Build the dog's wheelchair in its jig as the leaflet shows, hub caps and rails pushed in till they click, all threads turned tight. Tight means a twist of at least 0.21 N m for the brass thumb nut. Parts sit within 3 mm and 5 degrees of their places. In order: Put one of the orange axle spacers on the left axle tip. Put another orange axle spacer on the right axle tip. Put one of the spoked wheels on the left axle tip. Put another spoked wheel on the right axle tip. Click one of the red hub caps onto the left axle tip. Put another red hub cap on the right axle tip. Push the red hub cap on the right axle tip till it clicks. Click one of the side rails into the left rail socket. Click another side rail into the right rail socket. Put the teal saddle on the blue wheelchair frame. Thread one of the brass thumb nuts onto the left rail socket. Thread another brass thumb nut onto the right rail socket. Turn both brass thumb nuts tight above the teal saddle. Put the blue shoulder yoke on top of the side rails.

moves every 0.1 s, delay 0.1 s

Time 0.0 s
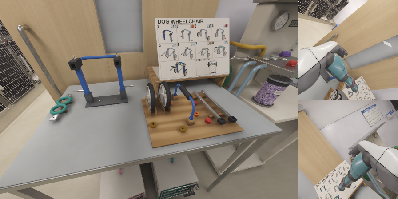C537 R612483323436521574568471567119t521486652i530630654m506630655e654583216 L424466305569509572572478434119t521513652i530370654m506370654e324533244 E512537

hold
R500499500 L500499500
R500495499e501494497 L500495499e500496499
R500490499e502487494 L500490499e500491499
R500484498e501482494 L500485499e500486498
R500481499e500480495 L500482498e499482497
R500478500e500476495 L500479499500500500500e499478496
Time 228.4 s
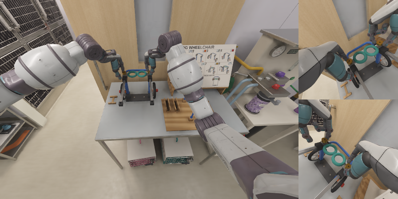C547 R496599407491600501453495588013t521535653i523581654m509555579e569617313 L450601400520598501490503401031t521476653i521402655m508446593e356568294 E497547

R505501500497500505500t500488499i499509500m500498509 L505500506i501510499
R503500501496499506500t500493500i499505500m500499509 L491500513i501508499
R502501502496499505500t500498500m500501507 L476500509
R501502500497499503500 L469501498i500502500
R497501491t500501500 L479500486i500499500
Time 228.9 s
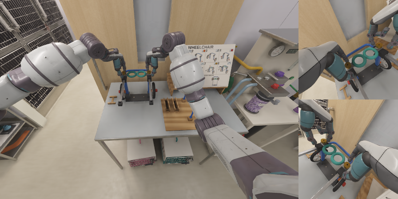C547 R497600408483598495453496588028t521523653i522591655m509553590e568618313 L450601404520598501489503401027t521476653i522411654m508446593e357568296 E497547

R494500483500500501500m500500502 L496499481i499497501
R500500486 L510500489
R509501495 L515501501e506499509
R514501501499500500500 L518501507
R518501502 L520502504i500499500
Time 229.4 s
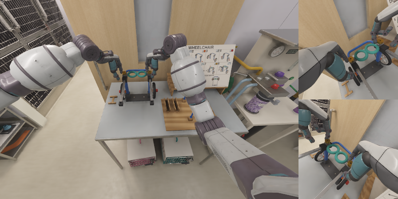C547 R498600404481598495453495588030t521524653i521595655m509554593e569621311 L447600399520598502489504401028t521476653i522409655m508446593e354568292 E497547

R520501499i500495500 L521502501i500499499
R520501496i500493499 L519503500
R515499503i501490499 L509499506i501505499
R506498512i501488499 L494498512i501506500
R486498513i501492499 L477498507i500505500
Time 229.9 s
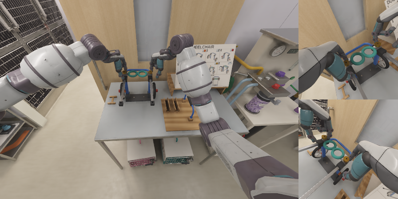C547 R505600403481598494453496588029t521524653i521594655m509554593e573621309 L453601401520598501489503401029t521476653i521406654m508446593e357568296 E497547

R470500508i500501500 L468501497i500502500
R470501495 L477502486i500501500
R483499485i499504501 L495500482i500499500
R501500487 L511499490e499498499
R512501495 L518499501e507498509
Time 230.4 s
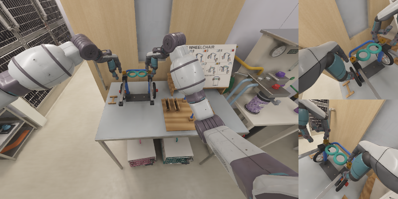C547 R497600404482598494453497588028t521524653i522591655m509554593e569619312 L445601399520598501489504401028t521476653i522409655m508446593e353568290 E497547

R516501500 L518500506
R516502502 L518503504
R518502499i500496499 L519505501
R519501496i500494499 L518502501
R516499503i501491499 L509499506i501506500
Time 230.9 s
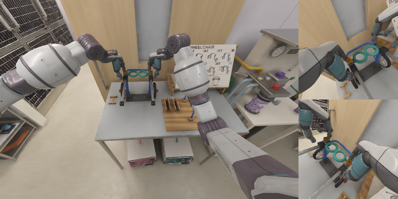C547 R502600403481598494453496588031t521524653i521597655m509554593e573621310 L452601400520598502490504401030t521476653i521404655m508446593e357568294 E497547

R507499512i501488499 L495499512i501507500
R487498513i501491499 L478498507
R470500508i500499500e479496508 L467501497i500502500
R470501495i499503500 L476502486i499500500
R483500485 L494500482
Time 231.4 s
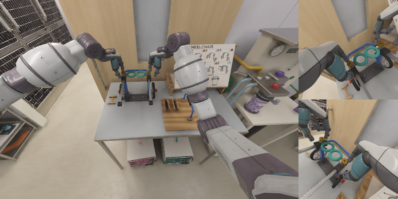C547 R500600407481598494453496588026t521524653i522587654m509554593e569619312 L446601402520598501489503401027t521476653i522410655m508446593e354568293 E497547

R501500487 L511499490i500499500
R512500495i500501500 L519499501e507499509
R516501500 L519501506e510499512
R517501501i500497500 L518503504i500499500e510501511
R518502498 L519505501e509503510
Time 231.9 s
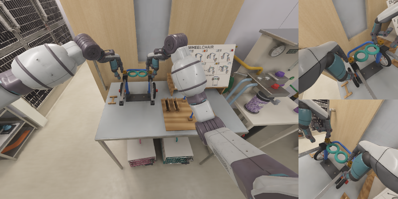C547 R499600404481598494453496588030t521524653i522595655m509554593e569621311 L448600400520598502490504401028t521476653i522409655m508446593e354567293 E497547

R519500496i500494500 L518502500
R515499503i500491500 L509500506i501505500
R507499512i501488499 L495499512i501507500
R487499514i501490499 L477498507
R471500508i500499500 L467501497i500502500
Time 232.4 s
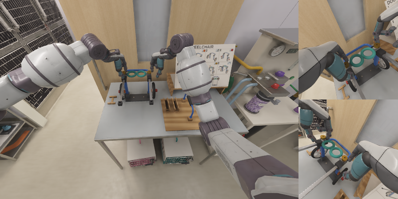C547 R505600406481598494453496588027t521524653i522588655m509554593e571619312 L451600404520598501489503401028t521476653i522409655m508446593e356568296 E497547

R470500495i499503500 L476502486
R483500485 L495500482i499499500
R500500486i500503500 L511499490
R512500494i500501500 L518500501i500499500
R516501501 L518501506
